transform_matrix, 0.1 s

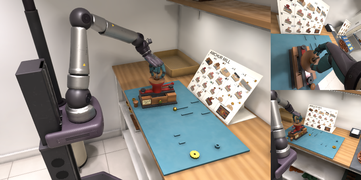R 518 162 193, 1 0 -100, 69 -73 0, 41, tips 15 19 124, 24 75 125, 6 75 125, -10 39 64, -21 38 58. Base. Camera 113 -862 748, 22 83 -51, 96 -28 -5
matrix: 0.727 0.687 0.006 0.518 0.687 -0.727 0.005 0.162 0.007 0.001 -1.000 0.193; gripper: 0.041; thumb: 0.015 0.019 0.124; index: 0.024 0.075 0.125; middle: 0.006 0.075 0.125; ring: -0.010 0.039 0.064; little: -0.021 0.038 0.058
base: 0.000 0.000 0.000

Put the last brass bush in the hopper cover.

matrix: 0.800 0.600 0.005 0.495 0.600 -0.800 0.003 0.170 0.006 0.001 -1.000 0.240; gripper: 0.034; thumb: 0.015 0.022 0.124; index: 0.024 0.072 0.125; middle: 0.006 0.071 0.125; ring: -0.010 0.041 0.066; little: -0.021 0.039 0.059
